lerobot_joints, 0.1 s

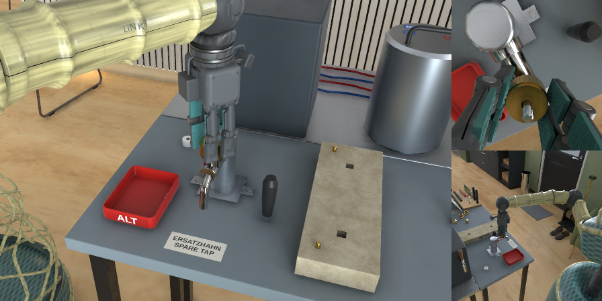R joints 116 33 74 101 -69 -85 -156, 722 -60 157, 1 -1 -100, 65 -76 1, 37. Torso joints 432. Camera 858 -672 595, -15 80 -59, 98 20 3
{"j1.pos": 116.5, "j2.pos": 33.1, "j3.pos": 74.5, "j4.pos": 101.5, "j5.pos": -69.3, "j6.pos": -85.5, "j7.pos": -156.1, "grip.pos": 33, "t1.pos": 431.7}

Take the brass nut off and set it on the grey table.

{"j1.pos": 117.8, "j2.pos": 32.9, "j3.pos": 74.9, "j4.pos": 100.5, "j5.pos": -67.6, "j6.pos": -86.5, "j7.pos": -153.8, "grip.pos": 24, "t1.pos": 432.7}
